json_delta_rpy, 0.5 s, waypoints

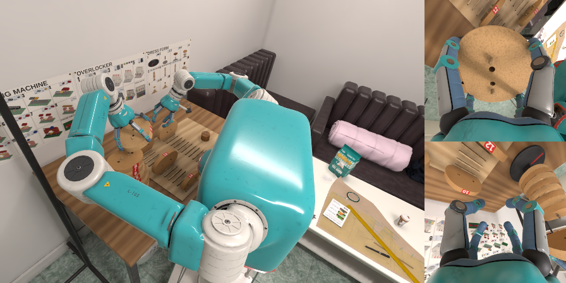R 443 -273 300, 37 34 -87, 33 82 47, 51, tips 0 -32 123, 32 0 123, 0 33 123, -32 0 123. L 439 -72 374, -28 -29 -92, -23 -91 36, 126, tips 0 71 123, 72 0 122, 0 -71 123, -68 0 124. Base. Camera 58 477 917, 13 -75 -65, -95 -28 13

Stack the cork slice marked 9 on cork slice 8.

{"right": {"position": {"x": 55.7, "y": -16.0, "z": -56.7}, "rotation": {"roll": -7.3, "pitch": 11.6, "yaw": -17.3}, "grip": 0.41, "thumb": {"thumb_x": 0.0, "thumb_y": -0.1, "thumb_z": -0.5}, "index": {"index_x": -0.1, "index_y": 0.0, "index_z": 0.1}, "middle": {"middle_x": 0.0, "middle_y": -0.1, "middle_z": 0.1}, "ring": {"ring_x": -0.7, "ring_y": 0.0, "ring_z": -0.1}}, "left": {"position": {"x": 5.4, "y": 20.6, "z": -4.2}, "rotation": {"roll": 5.4, "pitch": -8.6, "yaw": -19.6}, "grip": 0.90, "thumb": {"thumb_x": 0.0, "thumb_y": -45.1, "thumb_z": 1.8}, "index": {"index_x": -68.0, "index_y": 2.0, "index_z": -5.0}, "middle": {"middle_x": 0.0, "middle_y": 65.4, "middle_z": -5.0}, "ring": {"ring_x": 67.0, "ring_y": 2.0, "ring_z": -9.0}}}
